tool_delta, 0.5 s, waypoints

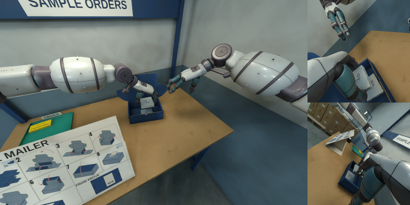R 160 337 510, -25 96 16, -95 -21 -21, 119, tips 21 -14 152, 30 124 155, 6 131 154. L -47 437 524, -3 99 13, -97 0 -26, 80, tips 22 -9 154, 30 -109 155, 6 -109 155. Base. Head 3 40. Camera 569, 0 64 77, 100 0 0

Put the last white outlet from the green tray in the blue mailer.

R500500500501500500500i500505498m500500500 L506500549500500500486t502467496i499522499m499514498 B500500500
